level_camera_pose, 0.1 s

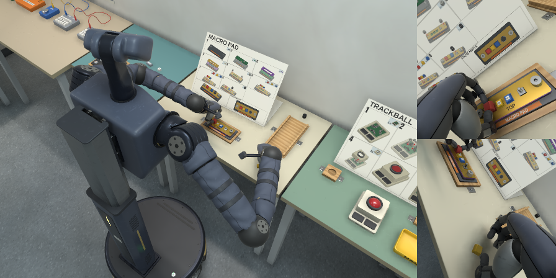R 208 1209 830, 1 100 0, 4 0 100, 17, tips 17 25 106, 17 69 108, 7 44 74, -10 40 66, -22 39 59. L 15 1207 1063, 1 100 0, -59 0 -81, 6, tips 18 -31 107, 19 -60 109, 7 -45 63, -10 -43 56, -22 -42 51. Base. Camera 1236, -1 78 62, 100 1 0
R552802458501600500504500600017t500500500i500500500m500500500r500500500l500500500 L504802516501600500441500419006t500500500i500500500m500500500r500500500l500500500 B500500500

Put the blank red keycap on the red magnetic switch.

Rt501500501r500500499 L504800516501600500441500419012t500504500i499496500
